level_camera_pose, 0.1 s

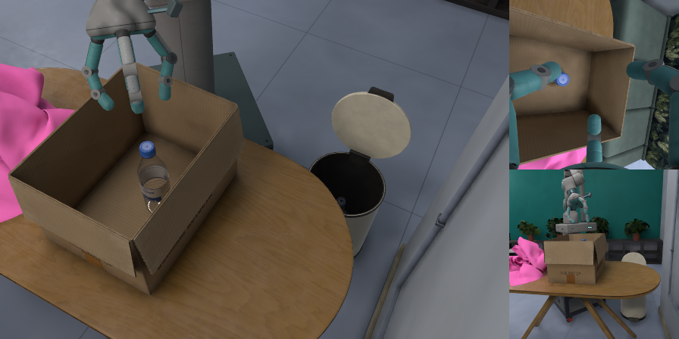R -188 625 619, 16 80 -58, -73 -30 -62, 96, tips 0 -58 179, 50 28 179, -50 29 179. Camera 1582, 3 80 60, 100 -4 0
R453656405516580442427470438096t500500500i500500500m500500500

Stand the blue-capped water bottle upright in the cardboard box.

done
